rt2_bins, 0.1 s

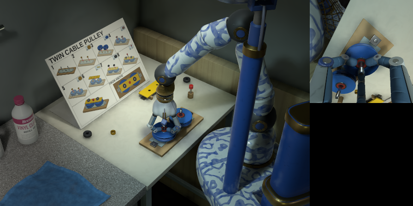R 262 255 47, 0 0 -100, 80 60 0, 22, tips 0 -19 131, 16 9 131, -17 10 131. Base. Camera -831 706 1130, 73 -28 -63, -35 -94 0

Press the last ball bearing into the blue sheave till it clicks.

0 129 129 137 129 128 128 240 128 130 126 126 126 125 131 126 125 128 128 128
